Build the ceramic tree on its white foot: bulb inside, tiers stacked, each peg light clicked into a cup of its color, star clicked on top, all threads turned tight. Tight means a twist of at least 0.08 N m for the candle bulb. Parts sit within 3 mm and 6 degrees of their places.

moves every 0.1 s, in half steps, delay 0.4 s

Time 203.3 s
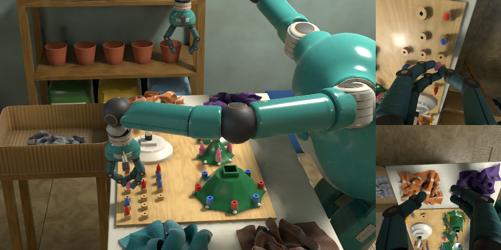C528 R496689748500600500600500509047t500468645i512532647m488531647e563644776 L463719588507598518402509485000t500508644i512487647m488501643e530659553

L568500579499494494500t500494497i500510496m500499500
L567500581499494494500
L567500581500496493500
L567500581500496493500i500511496
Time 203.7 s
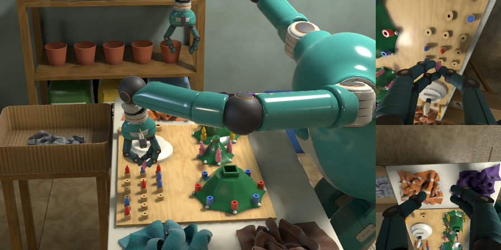C528 R496689748500600500600500509047t500468645i512532647m488531647e563644776 L477715604510598517403513482000t500509645i512488647m488499644e532654550

L565500580500494493500
L567502581499496494500
L568502579499496494500
L568500579499496494500e485486544
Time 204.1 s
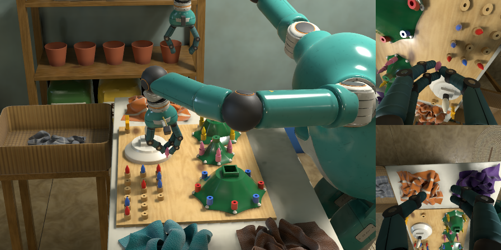C528 R496689748500600500600500509047t500468645i512532647m488531647e563644776 L490715619513598517404516478000t500509644i512488647m488498644e531653552

L567500578499496494500
L565500580499496494500
L562506575499496494500
L556508566501496496500
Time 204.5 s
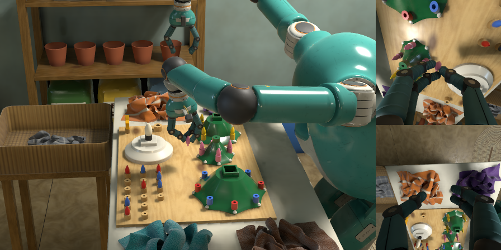C528 R496689748500600500600500509047t500468645i512532647m488531647e563643776 L506715638516597516405520474000t500509644i512488647m488498644e528651560

L537514542
L517518520
L504514505
hold
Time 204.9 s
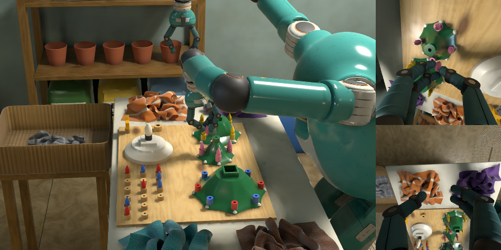C528 R496689748500600500600500509047t500468645i512532647m488531647e563643776 L519717653519597516407523472000t500509644i512488647m488498644e526650570

hold
L500500500t500495498i500511495
hold
hold
